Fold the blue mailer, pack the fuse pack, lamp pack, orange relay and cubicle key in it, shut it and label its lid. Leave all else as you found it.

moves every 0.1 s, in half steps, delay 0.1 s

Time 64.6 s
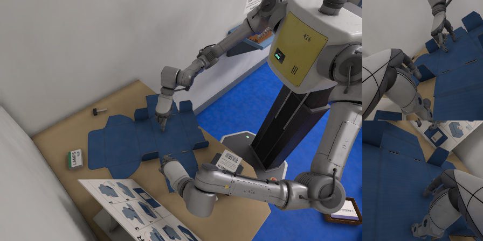C550 R491699410500600500469500405042t513514634i516596635m507547579r489544570e546667503 L500687337477592530554538425030t514482622i516418624m507453580r489456571e609646305

L552516482
L527508492497502496500
R501518508500500498500
hold
L499498504500500500500
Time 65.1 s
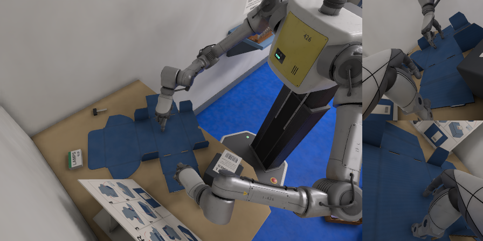C550 R491699410500600500469500405042t513514634i516596635m507547579r489544570e546667503 L512691332480594527555534424030t514482622i516418624m507453580r489456571e620646301

hold
R501516508 L498504502
R501514508 L498522502
R501510508 L497542507
R501508508 L497548507
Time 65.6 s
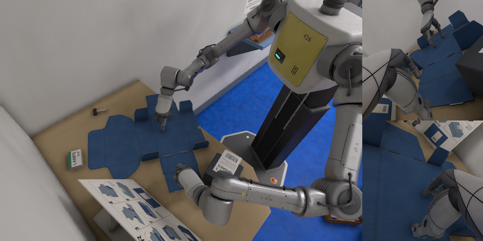C550 R490699410500600500469500405042t513514634i516596635m507547579r489544570e546667503 L511694332480594528555534424030t514482622i516418624m507453580r489456571e619647302

R501504506 L499540506500498500500
L499522510
L498506514500500500500
R501504508 L495502521500502500500
R501504510500502500500 L489504524500502500500t500499501
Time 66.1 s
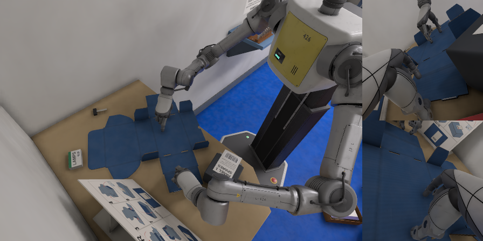C550 R491699410500600500469500405049t512508634i516597635m507547579r489544570e546667504 L510700334480594528555534424031t514483622i516418624m507453580r489456571e618651305

R500504512 L486504528500504500500
R499504510500502500500 L482504531502506500500t501496501
R499504510 L481504533502506502500t501495501
R501504510502504498500 L481504535502506502500t501494501
R501504510t500502500 L481504537502506502500t501493500
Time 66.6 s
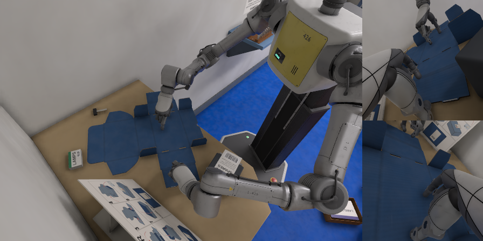C550 R490699413500600500467500406051t511505634i516596635m507547579r489544570e547667505 L507700340481594528552534422033t514485622i516418624m507453580r489456571e613651307

R501504510500502500500i500500501 L481506535502506502500t501493500
R500504512500502500500t500499500m500500502r500500501 L483506533t501492500
R499504510i501500500 L486504528502504502500
R501508508m500500501 L493504519t501492500
R501512504 Lt501492500
